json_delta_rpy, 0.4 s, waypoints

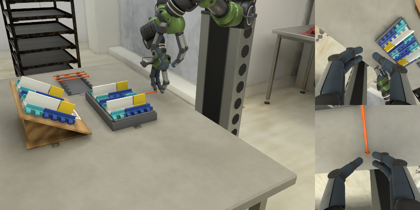R 350 43 45, 0 -1 -100, -17 -98 0, 21, tips 0 -19 145, 12 19 147, -12 18 147. L 481 240 232, 0 0 -100, 48 -88 0, 22, tips 0 20 145, 12 -19 147, -12 -19 147. Base. Camera 1066 879 482, -58 -69 -42, -77 64 1

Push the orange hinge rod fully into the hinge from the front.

{"right": {"position": {"x": 6.0, "y": 14.8, "z": 0.3}, "rotation": {"roll": 0.1, "pitch": 0.2, "yaw": 0.1}, "thumb": {"thumb_x": 0.0, "thumb_y": -0.6, "thumb_z": 0.0}, "index": {"index_x": 0.0, "index_y": 0.3, "index_z": 0.0}, "middle": {"middle_x": 0.0, "middle_y": 0.4, "middle_z": 0.3}}, "left": {"position": {"x": 1.5, "y": 0.1, "z": -0.6}, "grip": 0.18, "thumb": {"thumb_x": 0.0, "thumb_y": -0.2, "thumb_z": -0.2}, "index": {"index_x": 0.0, "index_y": -0.1, "index_z": -0.1}, "middle": {"middle_x": 0.0, "middle_y": -0.5, "middle_z": -0.2}}, "base": {"forward": -0.2, "left": 0.0, "turn_left": 0.0}}
